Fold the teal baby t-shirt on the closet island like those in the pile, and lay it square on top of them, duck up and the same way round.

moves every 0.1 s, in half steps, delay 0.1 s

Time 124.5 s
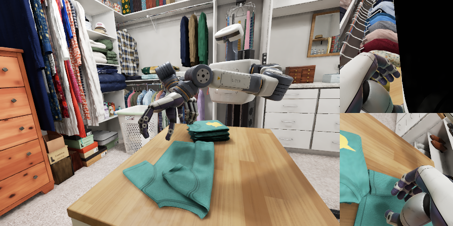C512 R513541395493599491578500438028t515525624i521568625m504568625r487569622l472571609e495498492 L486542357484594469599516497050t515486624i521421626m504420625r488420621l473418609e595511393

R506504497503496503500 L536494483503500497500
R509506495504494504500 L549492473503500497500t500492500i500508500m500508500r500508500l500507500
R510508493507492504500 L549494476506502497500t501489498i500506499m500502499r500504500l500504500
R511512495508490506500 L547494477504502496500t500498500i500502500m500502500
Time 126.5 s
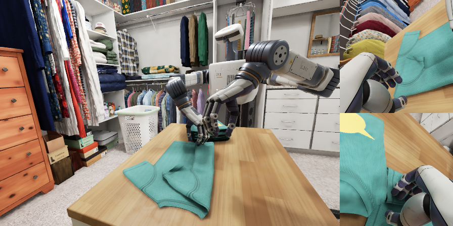C512 R521562391484599501586514451028t515525624i521568625m504568625r487569622l472571609e508505481 L532535342495598481600505497023t515472624i521434626m504434626r488433622l472431609e628509383

R510506499 L552496500504500496500
R513500496 L550496500504500496500
R513500496 L551498501504500496500
R513500496 L551498501504502496500
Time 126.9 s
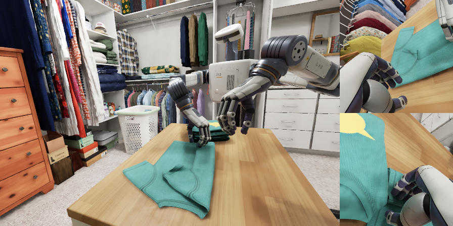C512 R522563391484599501586514451028t515525624i521568625m504568625r487569622l472571609e509506480 L542534342497599484600502496023t515472624i521434626m504434626r488433622l472431609e636509382

R511500497 L551498501504502496500
R513500496 L549498506506500497500
R513500496 L549500508
R513500496 L549502511504500499500
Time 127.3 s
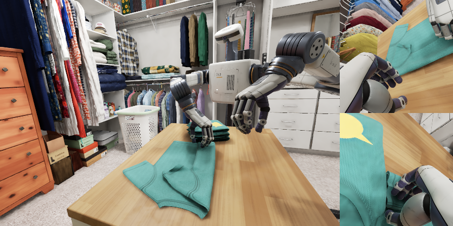C512 R525563390484599501586514452028t515525624i521568625m504568625r487569622l472571609e510506479 L552534343499599487600501496023t515472624i521434626m504434626r488433622l472431609e644509383

R511500497 L549502511506500500500e548496507
R511500497 L549500514506500500500e549494508
R511500497 L550500518e553490510
R513498496 L550500521504500499500e549494511
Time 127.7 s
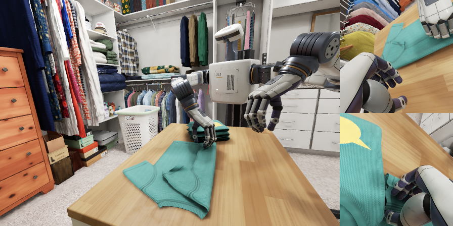C512 R527564390484599501586514451028t515525624i521568625m504568625r487569622l472571609e511506479 L561534346499599490600501496023t515472624i521434626m504434626r488433622l472431609e654508384

R513498496 L550500521504500499500
R513500496 L547500524506500500500
R511502497 L545500524
R509500497 L529500516503500500500
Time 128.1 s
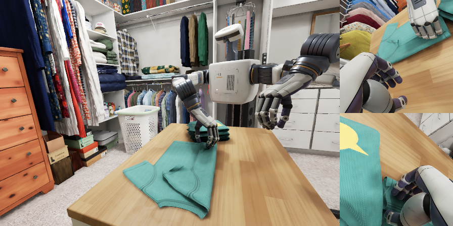C512 R530563389484599500586514451028t515525624i521568625m504568625r487569622l472571609e512506478 L571534351499600492600501496023t515472624i521434626m504434626r488433622l472431609e664507387

L514500506
R500500500
hold
hold
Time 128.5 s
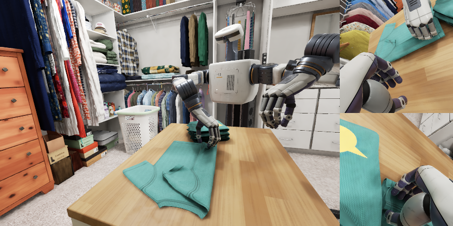C512 R530563389484599501586514451028t515525624i521568625m504568625r487569622l472571609e512506478 L574534352499600493600501496023t515472624i521434626m504434626r488433622l472431609e668507388

hold
R500486500t500496500i500504500m500504500r500504500l500504500 L494500505
R499472499 L490502512500502500500
R497460497 L484502518
R497458497499500499500 L484502521500502500500
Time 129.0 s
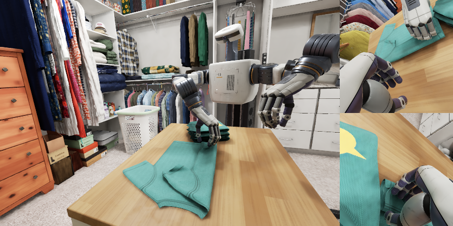C512 R530561389484599501586514452034t515522624i521571625m504571625r487572622l472573609e512505478 L573534353499600493600501495023t515472624i521434626m504434626r488433622l472431609e667507388

R493454498496504496500 L482500522500502500500
R483454502495508494500e474476516 L481502524
R467454506492510491500e465478524 L478502526501504499500
R454452510492510491500 L477502528
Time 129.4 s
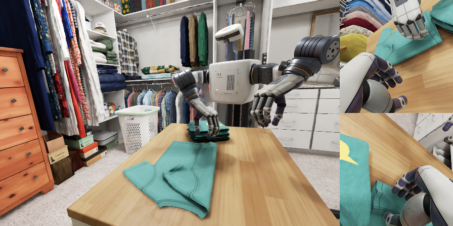C512 R529552388487599499585511449036t515521624i521572625m504572625r487573622l472574609e510501479 L570535357499600493600501494023t515472624i521434626m504434626r488433622l472431609e666507388

R443458513490510490500 L477502528500504500500
R440464515490510490500 L475502529
R437474515493510493500 L475502532500504500500
R442482514496510496500 L475502532
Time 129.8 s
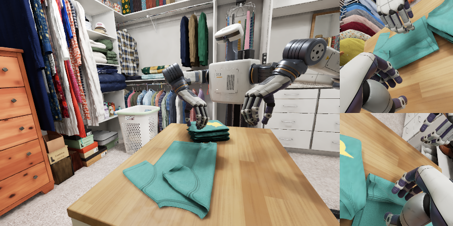C512 R519544390492599493582502443036t515521624i521572625m504572625r487573622l472574609e502498486 L565535363499600493600500492023t515472624i521434626m504434626r488433622l472431609e664508387

R442488511499512499500 L476502530500504500500
R440490512500512500500 L475502529
R439492514500512500500 L475502529500504500500
R437492515500512500500e485490514 L475502532
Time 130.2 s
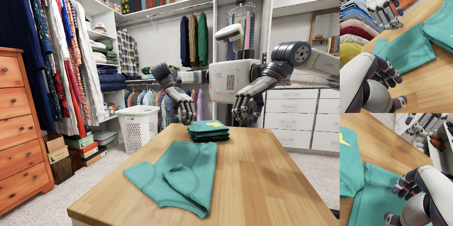C512 R508541393494599492578500437036t515521624i521572625m504572625r487573622l472574609e497498490 L560535368499600493599500489023t515472624i521434626m504434626r488433622l472431609e661509386

R437494515500512500500e487490515 L476502530e482498495
R439494514500510500500e491490511 L478502529500502500500
R439496514500510500500e491496508 L479500525500504500500
R442498514500510500500 L479504525
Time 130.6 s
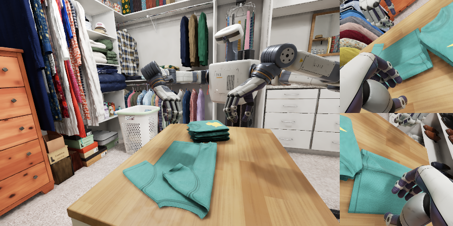C512 R495540396493599492573499431036t515521624i521572625m504572625r487573622l472574609e495497493 L555536374499600493599500488023t515472624i521434626m504434626r488433622l472431609e657509385

R446496513500508500500 L480502522
R449500513501508501500 L482504522500502500500
R454498510501508501500 L485502519
R462498509 L487500515500502500500
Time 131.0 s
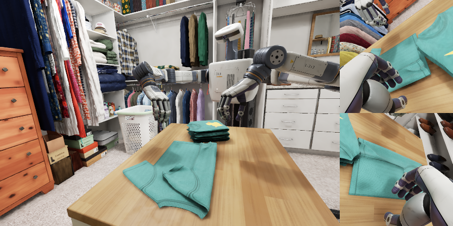C512 R485539398493600493568500427036t515521624i521572625m504572625r487573622l472574609e494497494 L552536379499600493599500486023t515472624i521434626m504434626r488433622l472431609e654509384

R477500505499504501500 L493500510
R491500503
hold
hold
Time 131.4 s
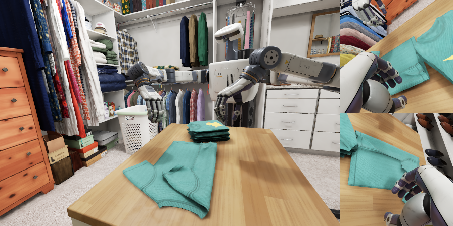C512 R479539399492599493566500425036t515521624i521572625m504572625r487573622l472574609e494497494 L550536381499600493599500485023t515472624i521434626m504434626r488433622l472431609e653509384

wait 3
R499500501 L499500501 B500500501
R497500503 L496500501 B500500502
R497500506 L494500503500502500500 B500499503
R496500507500502500500 L494500503 B501499504
